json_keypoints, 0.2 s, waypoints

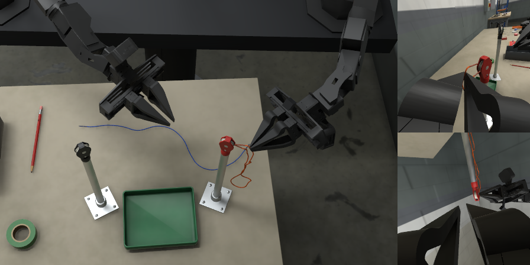R 558 6 289, 66 74 -10, -75 66 -3, 11. L 619 166 300, 54 -78 -30, -82 -41 -41, 2. Camera 1031 22 1178, -45 4 -89, 1 100 4
{"right": {"points": [478.8, -83.8, 301.5, 569.5, -4.6, 289.4, 546.4, 15.7, 288.5]}, "left": {"points": [554.0, 260.3, 336.3, 610.6, 161.8, 296.0, 628.2, 170.7, 304.8]}}

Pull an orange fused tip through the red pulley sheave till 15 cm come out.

{"right": {"points": [478.8, -84.0, 301.5, 569.4, -4.8, 289.3, 546.4, 15.5, 288.3]}, "left": {"points": [552.5, 256.9, 336.1, 608.5, 158.3, 295.5, 625.9, 166.8, 304.2]}}
